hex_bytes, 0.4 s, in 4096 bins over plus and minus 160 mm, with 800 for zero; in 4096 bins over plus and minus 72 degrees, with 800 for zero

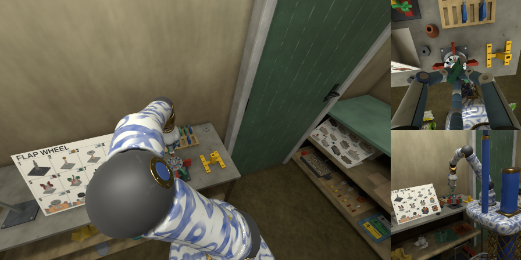R -108 538 418, -1 99 15, 95 6 -32, 10, tips 0 -16 147, 9 8 144, -8 8 144. Base. Camera 748, 0 72 70, 100 0 0

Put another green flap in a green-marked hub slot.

4AE7958A07E780A9AAFFF8007FA8027FF8068057ED8047FC800800800
